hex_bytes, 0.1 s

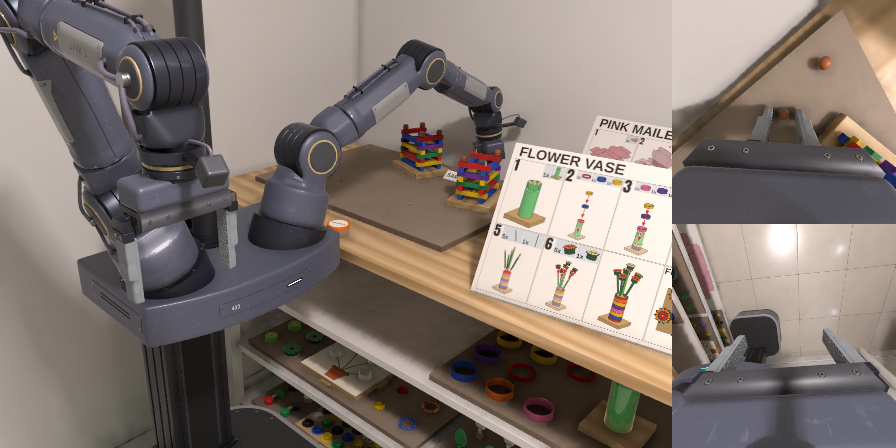R -172 337 648, 0 100 0, -71 0 -70, 110. L 435 572 1654, 20 98 0, 2 -1 -100, 32. Base. Camera 1426, 0 39 92, 100 0 0

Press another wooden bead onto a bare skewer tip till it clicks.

8008008008008008000008137FC7BA8047477FFB58800800800
